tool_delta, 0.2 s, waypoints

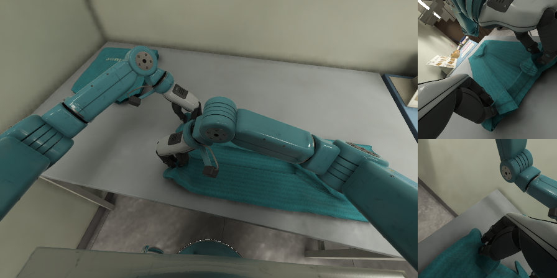R -92 444 216, -3 100 0, -98 -3 18, 1, tips 14 36 125, 22 52 126, 3 52 125. L -64 443 371, 3 100 4, -98 2 21, 1, tips 15 -35 124, 21 -50 125, 6 -51 126. Base. Head 3 56. Camera 493, 0 83 56, 100 0 0

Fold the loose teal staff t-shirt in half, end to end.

R500497490500500500499t506537481i497475487m502488493 L500497491500500500499t504463482i498523487m499513492 E501500
